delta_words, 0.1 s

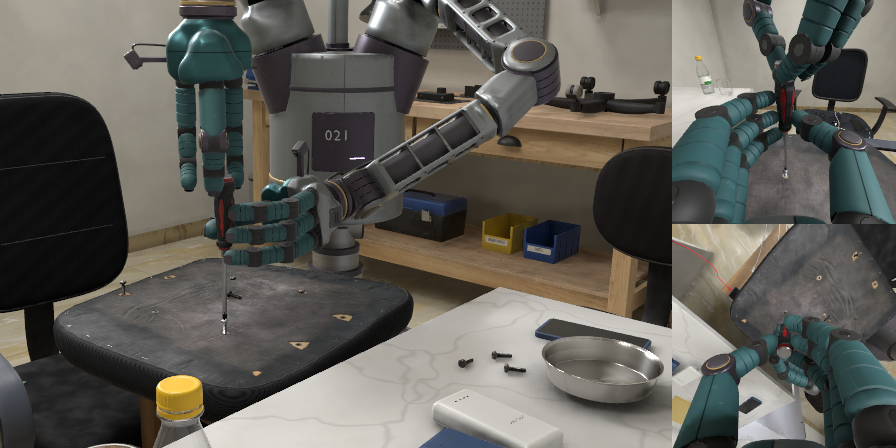R -186 234 1225, 0 100 0, -18 0 98, 21, tips 0 -25 232, 37 12 234, 0 24 235, -37 21 235. L -162 328 1238, -60 1 -80, -80 0 60, 18, tips 0 26 232, 37 -26 234, 0 -20 235, -37 -14 234. Camera 461, 0 25 97, 100 -1 0

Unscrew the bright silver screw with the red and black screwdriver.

R right 0 close 19t500505498i500498499m500496499r500497499 L right 0 tipaway 0 close 15t500495499i500503499m500502499r500503499
